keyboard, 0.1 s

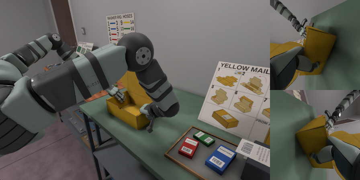R 38 441 620, 17 89 42, -68 -20 70, 3, tips 11 33 103, 17 48 103, 4 50 105, -10 52 102. L -122 431 805, 44 88 15, -65 20 73, 18, tips 12 -38 102, 18 -69 105, 3 -69 104, -10 -68 102. Base. Camera 1317, -3 41 91, 100 6 0

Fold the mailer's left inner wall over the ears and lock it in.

R> x3 L> x16 thumb 0 -2 0 index 0 3 -1 middle 0 2 1 ring 0 4 -1
